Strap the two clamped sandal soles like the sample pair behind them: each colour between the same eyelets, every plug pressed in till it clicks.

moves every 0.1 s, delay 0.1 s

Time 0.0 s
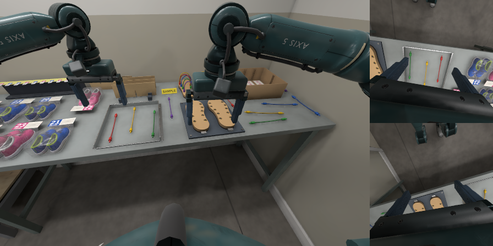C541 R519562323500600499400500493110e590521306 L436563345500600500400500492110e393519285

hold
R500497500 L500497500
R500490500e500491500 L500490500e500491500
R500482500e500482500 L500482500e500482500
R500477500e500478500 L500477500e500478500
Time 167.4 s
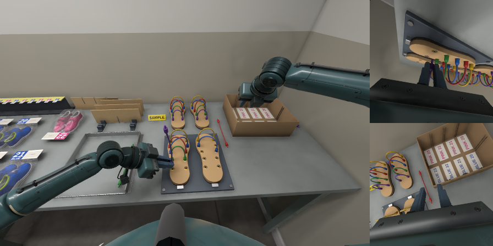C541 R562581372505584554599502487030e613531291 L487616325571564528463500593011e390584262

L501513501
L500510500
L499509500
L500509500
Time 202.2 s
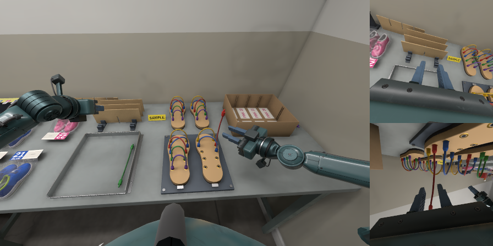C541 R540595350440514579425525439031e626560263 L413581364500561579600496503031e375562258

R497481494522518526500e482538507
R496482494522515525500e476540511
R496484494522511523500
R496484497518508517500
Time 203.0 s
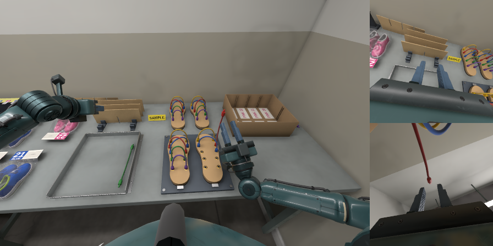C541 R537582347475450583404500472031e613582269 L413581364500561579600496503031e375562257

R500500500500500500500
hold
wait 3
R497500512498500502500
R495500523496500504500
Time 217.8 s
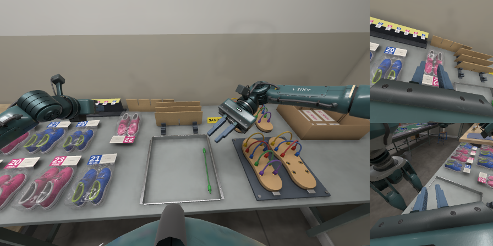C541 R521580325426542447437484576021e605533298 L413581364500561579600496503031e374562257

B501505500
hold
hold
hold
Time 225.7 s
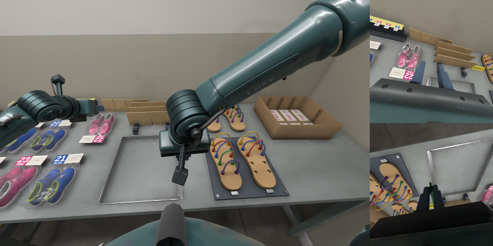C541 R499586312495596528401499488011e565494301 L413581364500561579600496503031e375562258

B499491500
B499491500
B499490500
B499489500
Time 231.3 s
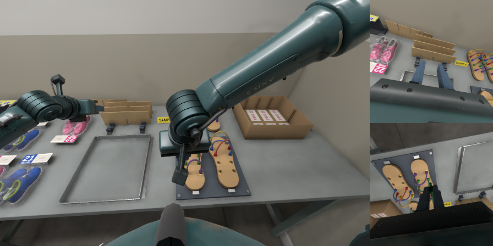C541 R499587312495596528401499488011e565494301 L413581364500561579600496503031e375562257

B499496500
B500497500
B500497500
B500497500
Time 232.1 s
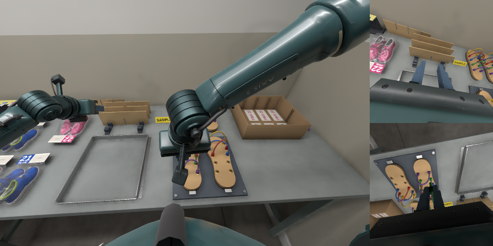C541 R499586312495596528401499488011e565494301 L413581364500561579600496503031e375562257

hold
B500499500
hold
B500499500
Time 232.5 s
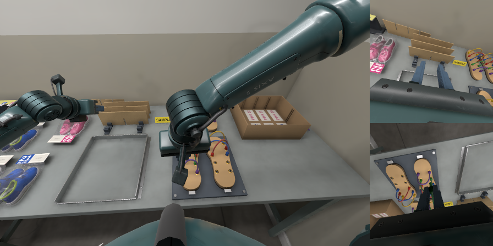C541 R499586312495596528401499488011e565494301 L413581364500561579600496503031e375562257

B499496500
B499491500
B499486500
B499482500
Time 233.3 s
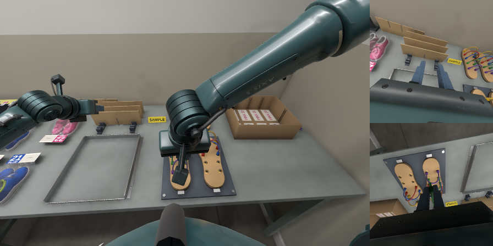C541 R499586312495596528401499488011e566494301 L413581364500561579600496503031e377562258

B497466500
B497465500
B497464500
B497464500
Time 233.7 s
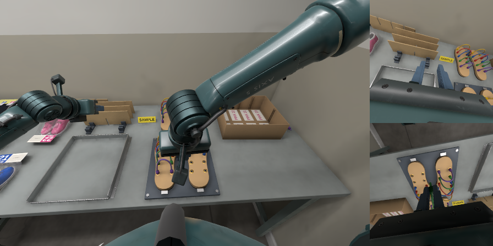C541 R499586312495596528401499488011e567494301 L413581364500561579600496503031e377562257

B497464500
B497464500
B497465500
B498468500
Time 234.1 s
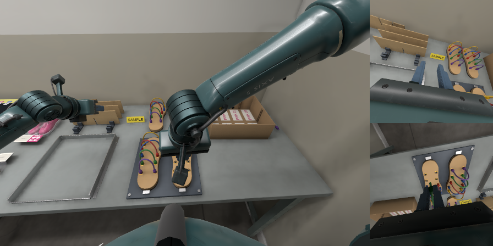C541 R499586312495596528401499488011e567494301 L413581364500561579600496503031e377562257

B498471500
B498473501
B498477501
B498481500
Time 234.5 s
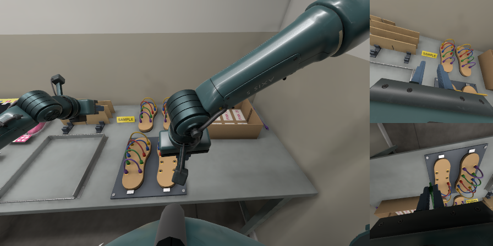C541 R499586312495596528401499488011e566494301 L413581364500561579600496503031e376562257

B499485499
B499489500
B500494500
hold
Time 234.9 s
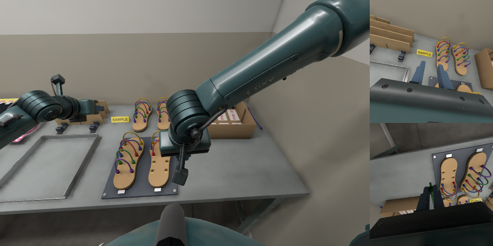C541 R499587312495596528401499488011e565494301 L413581364500561579600496503031e375562257

hold
hold
hold
hold
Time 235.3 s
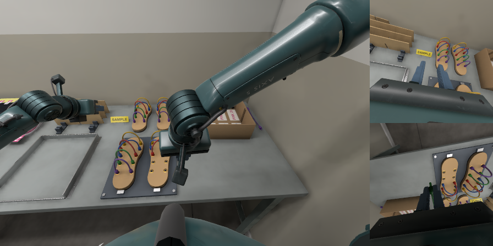C541 R499587312495596528401499488011e565494301 L413581364500561579600496503031e375562257

hold
hold
hold
R496498504496505498500
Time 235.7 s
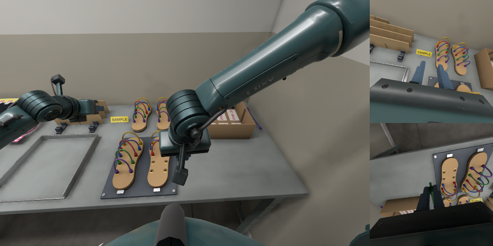C541 R499586312495596528401499488011e565494301 L413581364500561579600496503031e375562257

R492497507491511496500
R490497507486519494500
R491497507481526492500
R492498507479530492500
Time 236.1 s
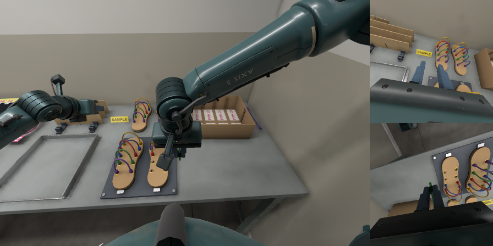C541 R495585314507599511401506509011e558499305 L413581364500561579600496503031e375562257

R492499506478533492500
R493500506479534492500
R494500506480534492500e484522508
R494501505481535492500
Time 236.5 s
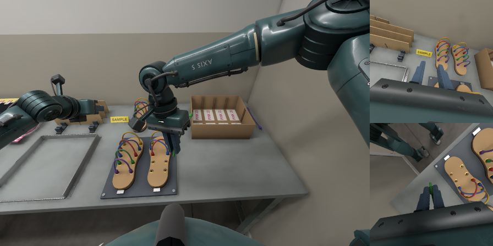C541 R492585317515595472418528551011e550509309 L413581364500561579600496503031e375562257

R494501505482536492500
R495501505482536491500
R495502505483536491500
R495503505483536490500e503518505
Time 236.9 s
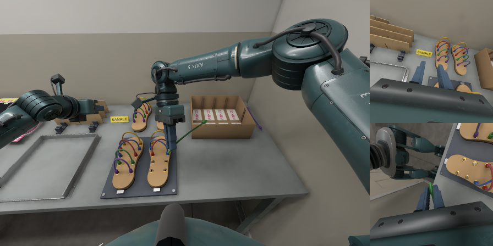C541 R490585319503581441460555573011e548520312 L413581364500561579600496503031e375562257

R495503505483536490500e507515504
R495503504484535489500
R496503504484535488500
R496503505483536488500
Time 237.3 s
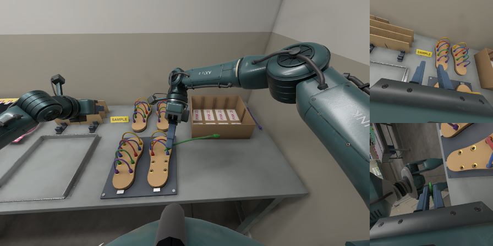C541 R487586321482567428504574567011e551525314 L413581364500561579600496503031e375562257

R496504504483535488500
R496504504482535488500
R496505504482535488500
R497506504482534488500
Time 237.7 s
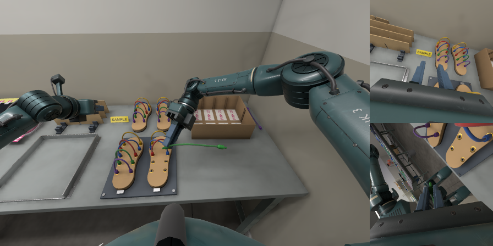C541 R485588323450552431551582525011e564528314 L413581364500561579600496503031e375562257

R497505504481534488500
R497506505480534488500e528501495
R497507505480534488500e530502493
R497507504480535489500
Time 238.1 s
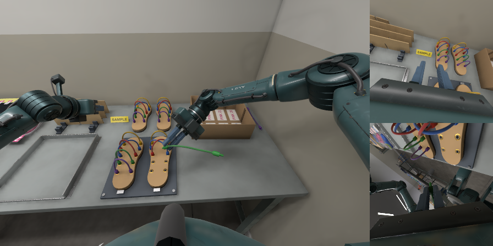C541 R484591325427546449565570471011e576528312 L413581364500561579600496503031e375562257

R497508504481535490500
R497508505481534491500
R498510505480534491500
R498511505481535492500
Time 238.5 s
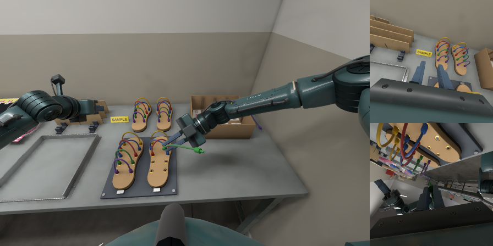C541 R483595327415547478545545423011e584526309 L413581364500561579600496503031e375562257

R498512506482536492500
R498515506482536493500
R498518507482536494500
R499523509484535494500
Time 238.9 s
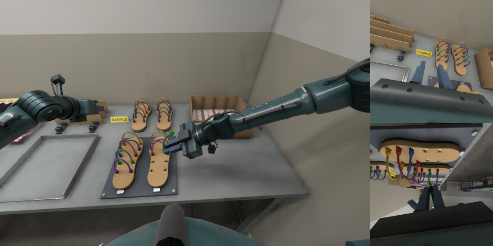C541 R481601329417555510499515401011e587529309 L413581364500561579600496503031e375562258

R499527510487531494500e498535504
R499527509492519496500e497534502
R500524509497508499500e497523501
R500514506e496511501
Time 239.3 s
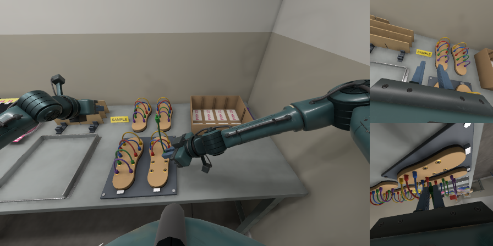C541 R481611332428564528464501407011e586540309 L413581364500561579600496503031e375562257

Re500503500
R499500499500500499500
R500499500
hold
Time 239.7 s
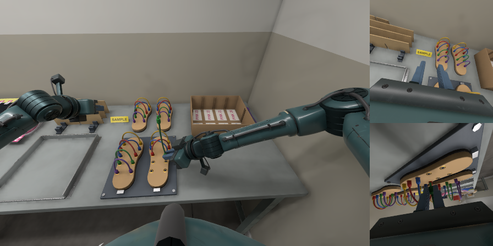C541 R481614333429564529462500408011e584542310 L413581364500561579600496503031e375562258

R500500500
hold
hold
hold
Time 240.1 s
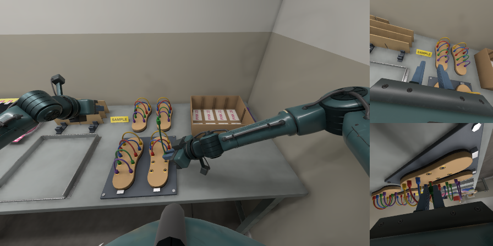C541 R481614333429565529462500408011e584542310 L413581364500561579600496503031e375562257

hold
hold
R500506500
R500513501
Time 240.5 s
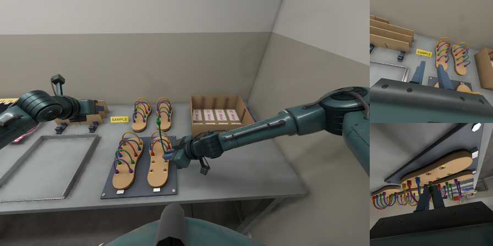C541 R481615333429564529462500408011e584543310 L413581364500561579600496503031e375562257

R499513501
R500510500
R500508500
R501508500
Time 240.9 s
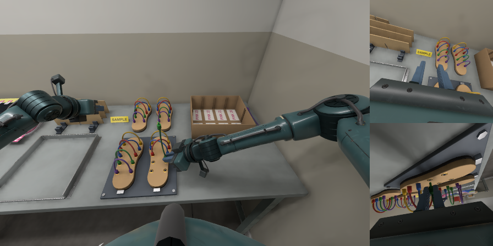C541 R481620333429565529462500408011e584547309 L413581364500561579600496503031e375562257

R501508500
R501509500
hold
R501505500
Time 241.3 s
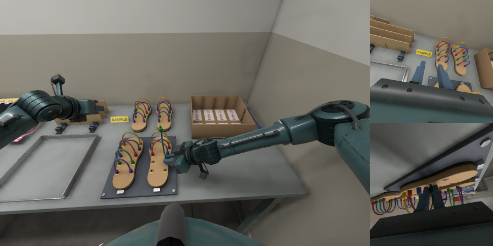C541 R481622334429564530462501407011e584550309 L413581364500561579600496503031e375562258

hold
hold
R501503500
R500501500499500499510
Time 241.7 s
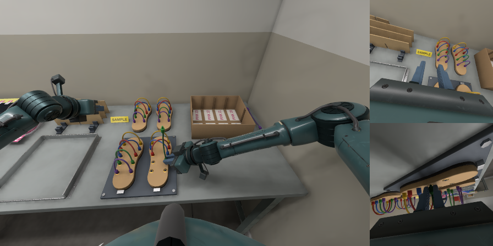C541 R481622334429564530462500407011e584550309 L413581364500561579600496503031e375562258

R500500500499500499507
hold
hold
R500498500
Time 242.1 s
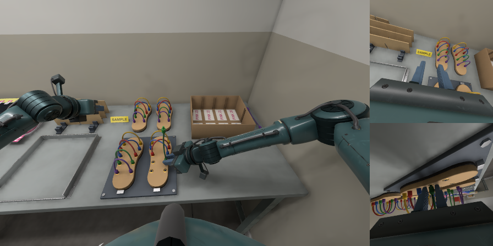C541 R481622333429564529462500407018e584549309 L413581364500561579600496503031e375562257

R499491501
R497485502
R496487502
R496492502
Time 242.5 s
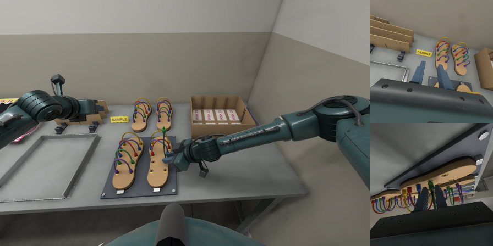C541 R480618334429564529462500407018e583545310 L413581364500561579600496503031e375562257

R498496501
hold
R500500500
R500500500500500500482
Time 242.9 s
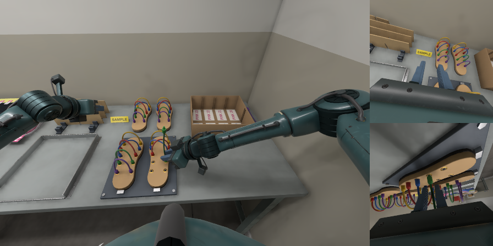C541 R479616334429565529462500407018e583544310 L413581364500561579600496503031e375562257

hold
hold
hold
R500502500
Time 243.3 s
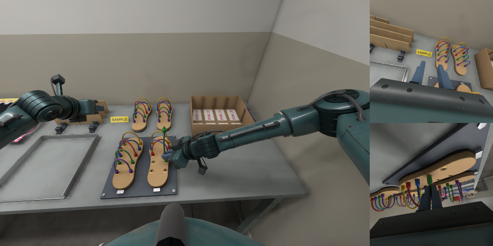C541 R479616334429565529462500407005e583544310 L413581364500561579600496503031e375562257

R500510500
R501519500499501499500
R503522500498501497500
R503520501
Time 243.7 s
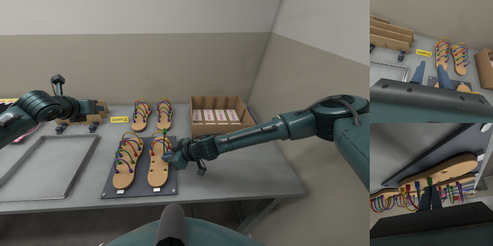C541 R479619335429564529462500407005e582547311 L413581365500561579600496503031e374562258

R504521501
R505521500
R505521500
R505519500
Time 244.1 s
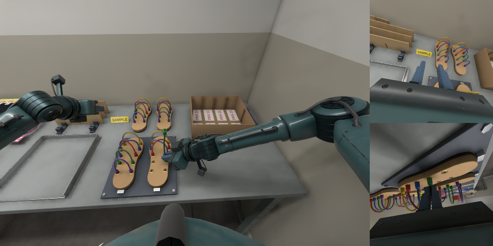C541 R479619335428563529463500407005e583548311 L413581365500561579600496503031e375562258

R503510500498501497500
R501501500499501498500
R500499501
hold
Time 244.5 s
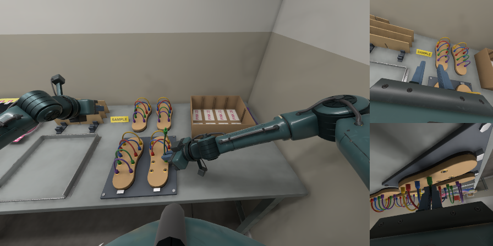C541 R479618334429564529462500408005e583546310 L413581364500561579600496503031e375562257

hold
R501501501500500500500
hold
hold
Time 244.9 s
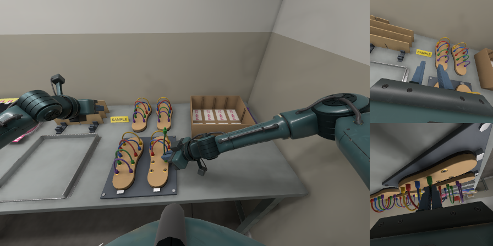C541 R479618334429564529462500407005e583546310 L413581364500561579600496503031e375562258

R501501500500500500511
hold
hold
hold
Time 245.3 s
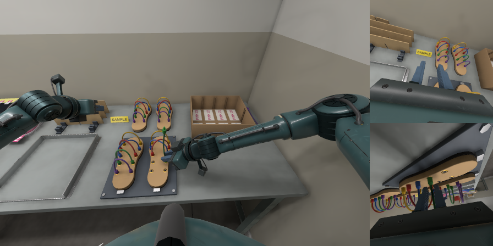C541 R479618334429564529462500407016e583546310 L413581364500561579600496503031e375562257

R500499500500500500505
R506494498
R513487494501501500500
R514478491505506504500
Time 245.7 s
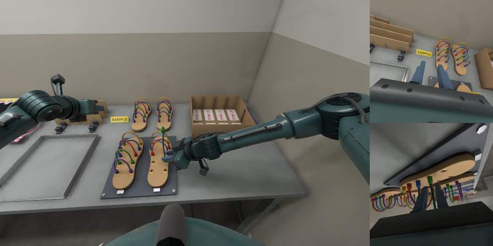C541 R482615333429564530461500408021e587544309 L413581364500561579600496503031e375562257

R510470491510514509500
R507470493514519513500e524550475
R503473495516521516509
R500476496518521517500
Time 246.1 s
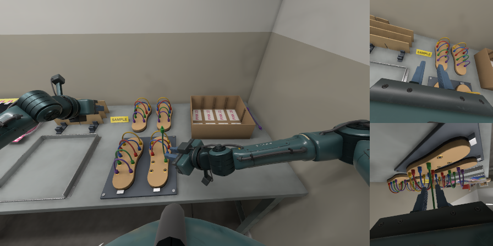C541 R485603330431543558439508421026e596563299 L413581364500561579600496503031e375562257

R499478495520521518500
R498479494522521519500e477554477
R497480493523521519500e468549479
R496481493525522518500e460544481
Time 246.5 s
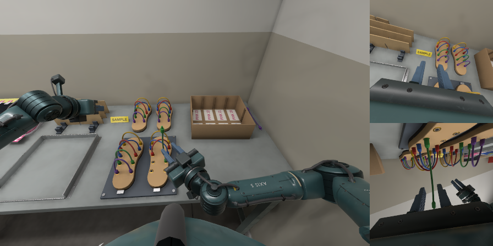C541 R484594327447503585416509447030e588586289 L413581364500561579600496503031e375562257

R496482492527522517500e454537484
R495482492527520515500e453528488
R495483493524519512500e454519492
R496483496518514509500
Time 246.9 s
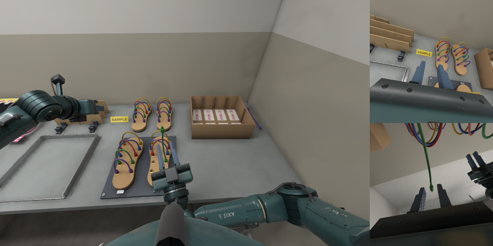C541 R483586325479460589402503479030e568599284 L413581364500561579600496503031e375562257

R496483500511508505500
R498489501505504502500
R500496501
hold
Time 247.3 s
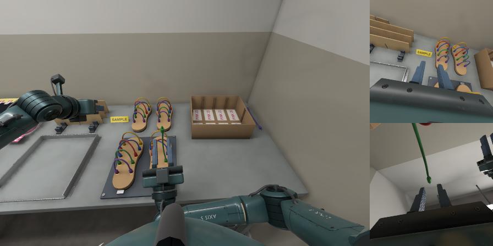C541 R482581325488450586401500487030e562600284 L413581364500561579600496503031e375562257

R500500500500500500500
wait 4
R500501511499500502500
R499501522498500504500
R498500525498500504500
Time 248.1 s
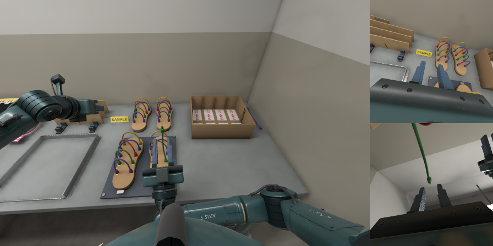C541 R481581328490451586401498487030e561599285 L413581364500561579600496503031e375562258

R498500521498500502470
R499500512499500501500
hold
hold
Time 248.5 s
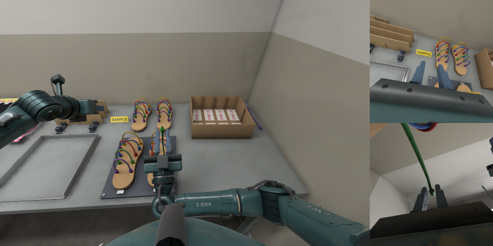C541 R481581335491452587401494487013e560598286 L413581364500561579600496503031e375562257

hold
hold
R499501500499500499500
R496502500498500492500
R491503499497500484500e506495506
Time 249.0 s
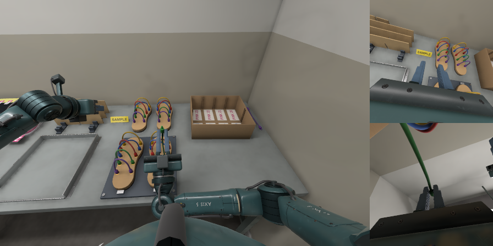C541 R480581335490453588401496487012e560598286 L413581364500561579600496503031e375562257

R487506498494501474500e507493508
R483508498493502467500e506493507
R481508498493503463500e501493507
R480508497494504460500e495492509
